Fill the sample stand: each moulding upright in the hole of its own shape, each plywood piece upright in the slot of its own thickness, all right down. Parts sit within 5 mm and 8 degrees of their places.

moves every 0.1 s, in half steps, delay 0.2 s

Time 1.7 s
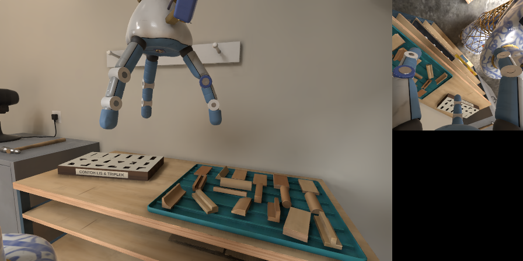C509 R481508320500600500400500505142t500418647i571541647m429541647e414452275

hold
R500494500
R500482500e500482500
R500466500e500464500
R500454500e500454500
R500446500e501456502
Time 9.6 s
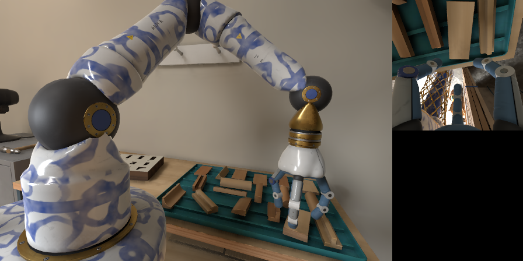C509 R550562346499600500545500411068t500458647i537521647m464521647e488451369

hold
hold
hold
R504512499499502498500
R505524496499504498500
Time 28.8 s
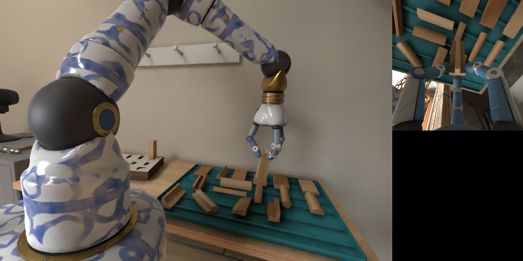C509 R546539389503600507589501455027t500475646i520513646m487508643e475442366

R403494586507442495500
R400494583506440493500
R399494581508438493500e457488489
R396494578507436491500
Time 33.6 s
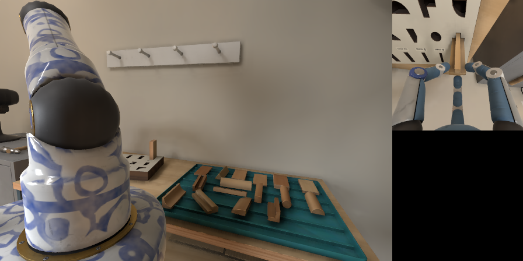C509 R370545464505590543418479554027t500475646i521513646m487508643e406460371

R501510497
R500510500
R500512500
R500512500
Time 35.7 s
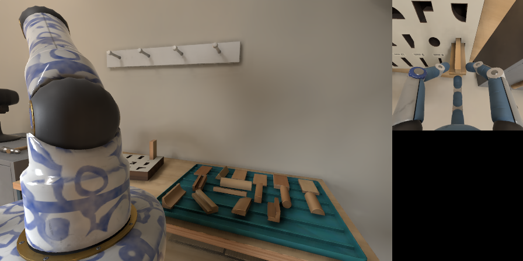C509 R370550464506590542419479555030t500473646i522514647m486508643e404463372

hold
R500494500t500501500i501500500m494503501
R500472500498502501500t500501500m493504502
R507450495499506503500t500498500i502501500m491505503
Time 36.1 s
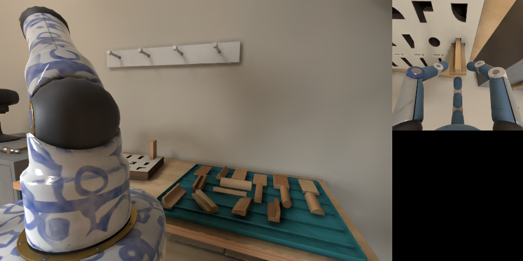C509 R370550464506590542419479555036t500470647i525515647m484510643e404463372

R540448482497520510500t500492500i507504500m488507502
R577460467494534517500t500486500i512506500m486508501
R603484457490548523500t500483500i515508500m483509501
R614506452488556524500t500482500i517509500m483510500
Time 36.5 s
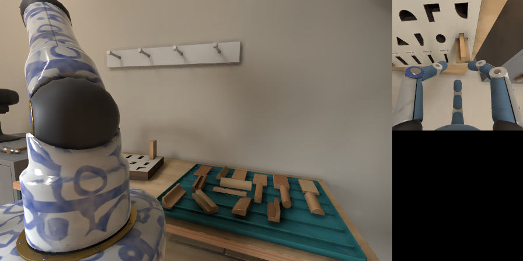C509 R375541461505591541426476563049t500467647i528517647m473516646e407457370

R616516451488562524500t500482500i517510500m483510500
R613516453486564525500t500482500i517510500m483510500
R607516455486564523500t500482500i517510500m483510500
R601516457485566521500t500484500i516509499m483509500
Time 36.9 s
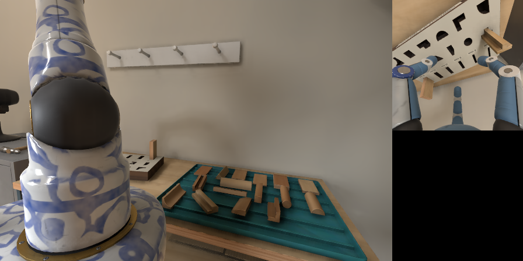C509 R399542451503595532463471588092t500445647i547527647m454527647e419445364

R596516460486566519500t500488500
R592514461485566517500t500492500
R590514462484566515500
R590514462484566515500t500499500m500501500e520494501
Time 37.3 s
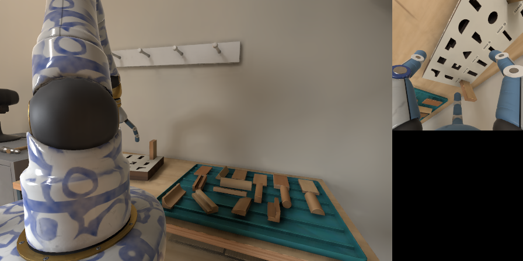C509 R422546440500598521519480596134t500425647i564537646m435537647e430439361

R589512464484568513500e519498503
R587512465485568510500
R587514465484568509500
R587514463483566507500
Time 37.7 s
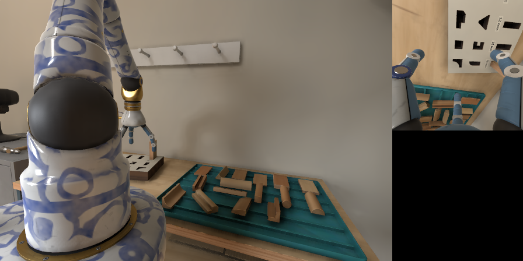C509 R439549433498599511560492580135t500424647i565538646m435538647e434438361

R587514463483566505500
R588514463482566503500
R590514462481568501500
R595514462482568499500
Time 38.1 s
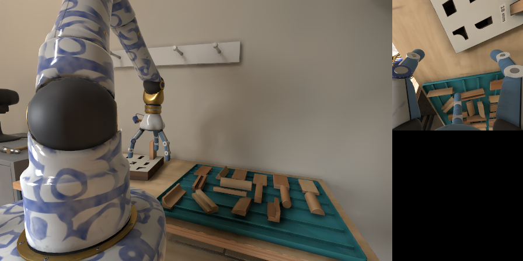C509 R457552425496600501591504541135t500424647i565538646m435538647e438438364

R597514461481566497500
R598516459481566497500
R601518457481566495500e522532545
R609518454480566493500e526540550
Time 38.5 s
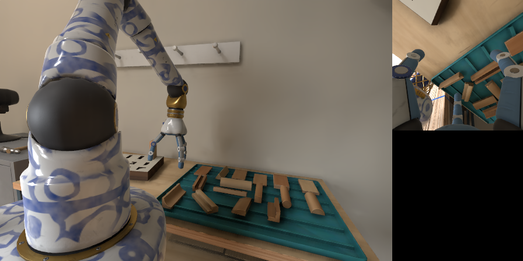C509 R477555416494599490600505492135t500424647i565538646m435538647e443442370

R613518453481564490500
R616518451483560490500
R616518451483552490500
R610518452486542491500
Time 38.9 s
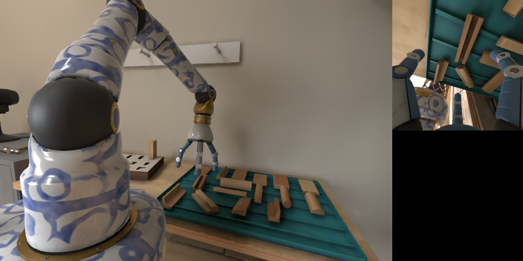C509 R501559406491598480584496446135t500424647i565538646m435538647e450450379

R586514461491524493500
R561508474
R530504488501502497500
R509502496
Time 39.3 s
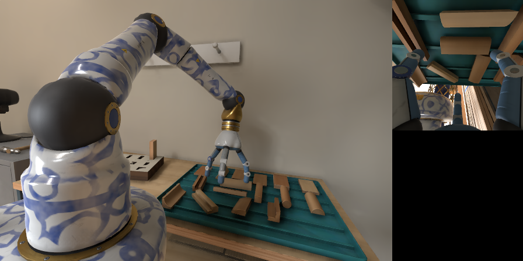C509 R521562397490596474567487427135t500424647i565538646m435538647e462459386

hold
hold
hold
hold
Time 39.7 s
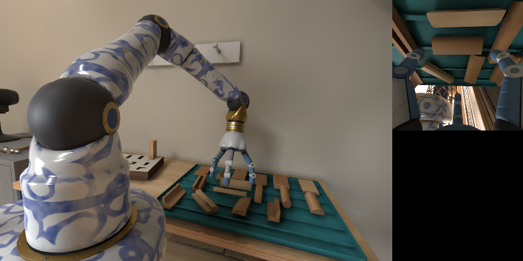C509 R524562396491596474566487426135t500424647i565538646m435538647e465459387

R498500501
hold
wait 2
R499512498
R499526498
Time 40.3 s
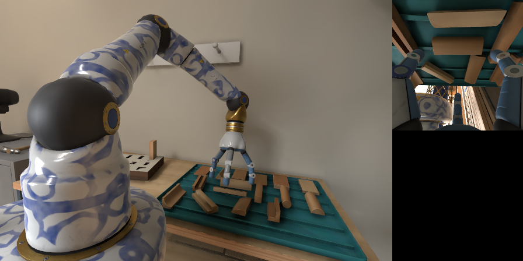C509 R524562396491596474567487426135t500424647i565538646m435538647e465459387

R500536500
R502540499
R501536497
R500524500500500500500
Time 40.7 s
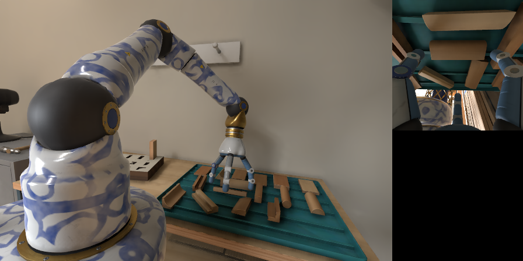C509 R523568396491596474567487427135t500424647i565538646m435538647e466462388

R498512501
hold
hold
Rt500503500i497498501m502499500
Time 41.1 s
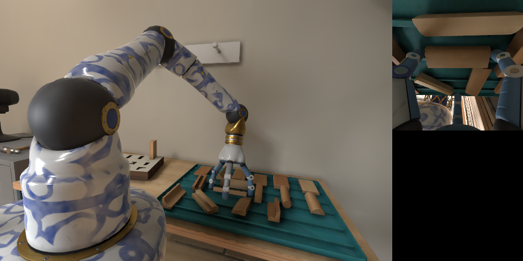C509 R523573396490596474567487427135t500424647i565538646m435538647e467465390

Rt500506500i495497501m504497500
hold
Ri496498500m503498500
Rt500497500i501500500m503498500
Rt500500501i497498501
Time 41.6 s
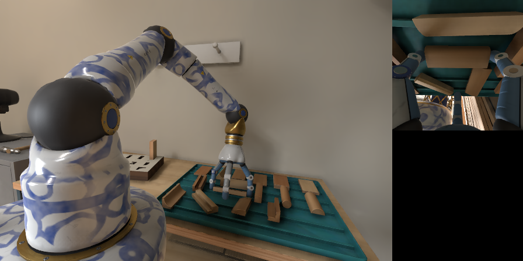C509 R523573396491596474567487427126t500429647i561536647m439535647e467465390

Rt500505502i493495502m507496502
Rt500507501i491494501m507496501
Rt500507501
Rm504498500
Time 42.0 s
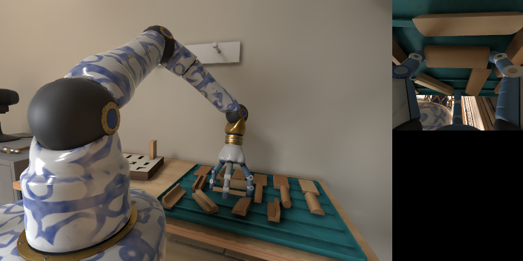C509 R523573396491596474567487427120t500428648i559536647m444532648e467465390

Ri495493501
hold
hold
R501484497
R507466495500498500500
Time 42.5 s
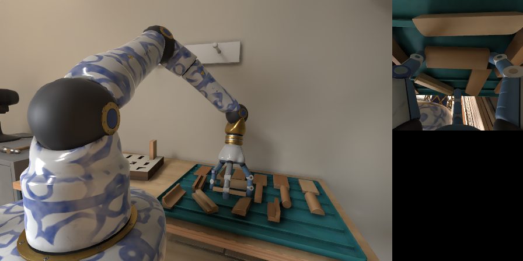C509 R523573396491596474567487427117t500429647i558536647m448530648e467465390

R518450486503488503500
R531440475507474506500
R546444460512458508500i496492501e526458462
R560456450514446509500e539462457
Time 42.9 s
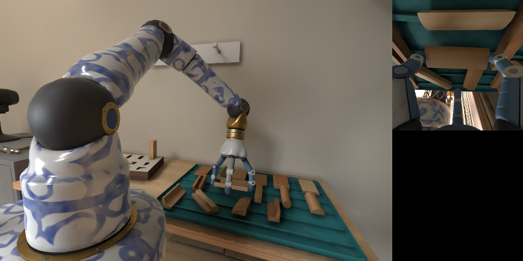C509 R526565394491596475571489431117t500429647i558536647m448530648e468458385

R567472447514438509500
R568484445516434509500
R568492445516432507500
R566496445515432505500
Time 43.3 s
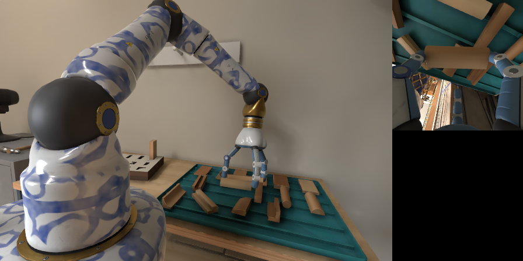C509 R539557384493598482593500464117t500429647i559535647m448530648e478451375

R565500448516430502500
R566504445516430502500
R568510445515432500500
R570520444513436499500
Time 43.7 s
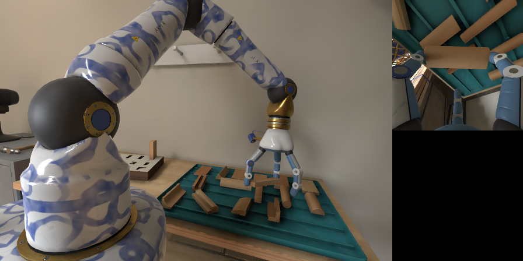C509 R551557374496599490600505508117t500429647i559535647m448530648e487449367

R566532445512442497500
R562544450510452498500
R547554462506472498500
R531558475
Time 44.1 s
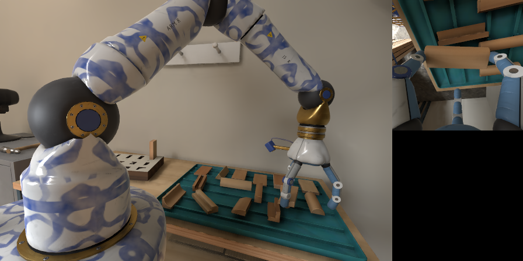C509 R566561362498600498585503553117t500429647i559535647m448530648e501451357

R514548488
R507534495
R500518500500500500500
R498508501t499505500i496492501m498501500
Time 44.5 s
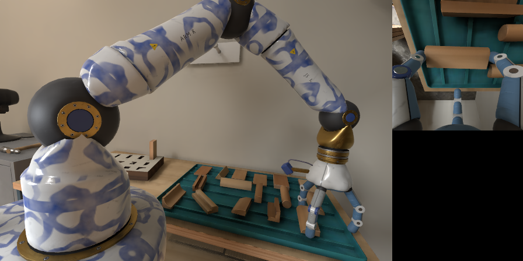C509 R573573356499600500578501563117t500429647i559535647m448530648e511459353

Rt499503500i497494501m497502500
Rt500502500i498495501m495503500
R500500500500500500500i499497500m494504500
hold
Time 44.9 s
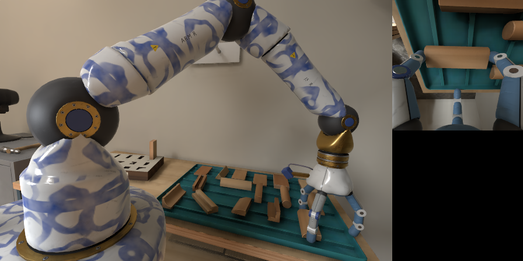C509 R574574356500600500577500563117t500428647i560535647m448530647e511459354

Rm497502500
Ri497497501m499500500
hold
hold
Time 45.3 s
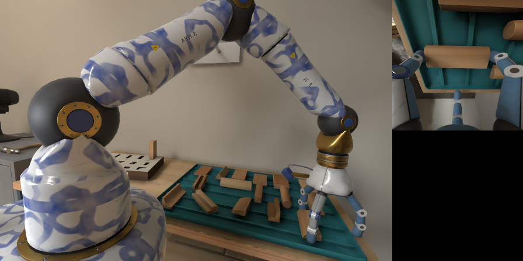C509 R574574356501600500577500563122t500428647i561535646m443533647e511459354

Rt500501500i499499500
Rt500499500i501500500
Rm499501500
Rt500498500i502501500m498501500
Rt500498500i502501500m497502500
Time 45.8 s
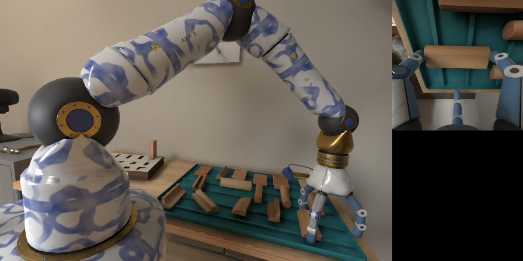C509 R574574356500600500577500563123t500428646i561536646m443533647e511459354

Rt500497500i503502500m497502500
Rt500497500i503502500m494504500
Rt500499500
Rm496503499
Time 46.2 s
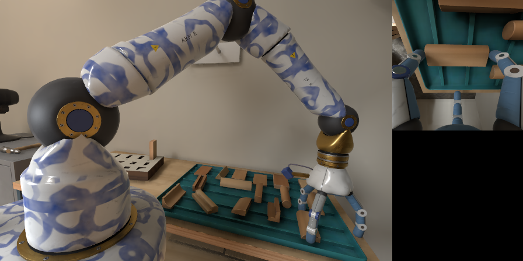C509 R574574356500600500577500563130t500424646i564537646m440534647e511459354

hold
R500496500501500502500t500501500
R498488501
R497482503501500502500m499500500
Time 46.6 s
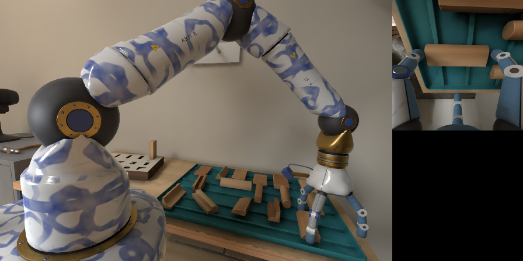C509 R574574356500600500577500563135t500424646i566538646m435538647e511459354

R496478506t500501500i499499500m500499500
R499480507503504501500t500507500i494496500m505497500
R499484507504508499500t500512500i489494500m510494500
R500488504504512499500t500511500i489494500m510494500
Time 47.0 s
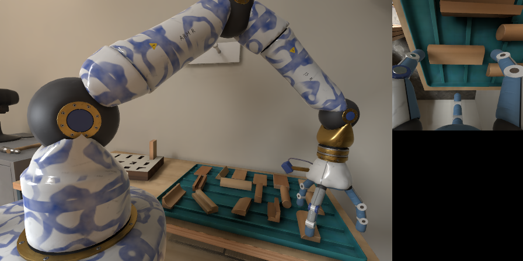C509 R573570357499600500578501563134t500425646i565538646m435538647e510458353

R498490505504514499500t500508500i489494500m510494500
R499492507506512498500t500505500i489493500m510494500
R499492507506512498500t500504500i489493500m510494500
R498492505506512498500t500505500i489494500m510494500
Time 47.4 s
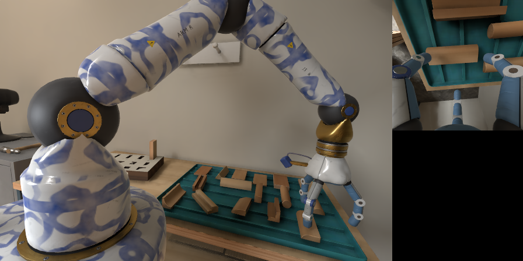C509 R573567359501600504583497555104t500438647i551529646m448530647e508455353

R498494505504514499500t500507500i489494500m510494500
R500496506504514500500t500509500i489494500m510494500
R500496506506512500500t500509500i490494500m510494500
R499496507506512498500t500509500i496497500m510494500
